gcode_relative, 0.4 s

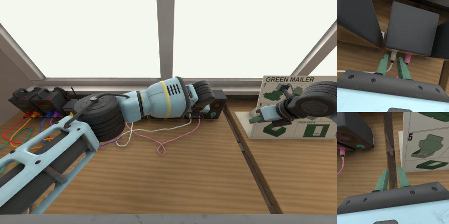R 505 -377 128, 42 5 -91, 12 -99 0, 26. L 589 -116 75, 40 -1 -92, -2 -100 0, 26. Base. Head 0 46. Camera 191 0 502, 70 0 -72, 0 -100 0

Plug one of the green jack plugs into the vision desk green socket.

T1 G91 G1 X-33.5 Y39.9 Z7.4 A-0.1 B0.0 C28.3 S26.1
T2 G91 G1 X-49.8 Y50.1 Z34.6 A-0.1 B-0.4 C-21.3 S26.1
